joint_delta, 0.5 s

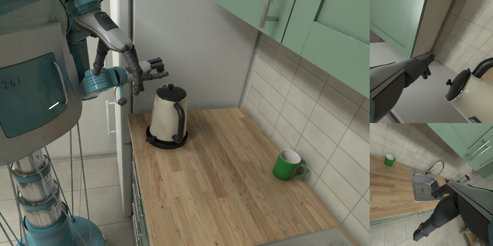R joints 112 11 -79 104 -104 101 -90, 409 22 447, 0 0 -100, 100 0 0, 96, tips 15 -12 123, 21 106 124, 4 106 125. L joints -10 9 -25 141 -90 -101 40, 280 366 274, 10 77 -63, -36 -57 -74, 0, tips 65 -95 80, 23 -80 105, 5 -84 111. Torso joints 487. Camera 767 -378 713, -34 75 -57, 87 48 11

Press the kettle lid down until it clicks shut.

done
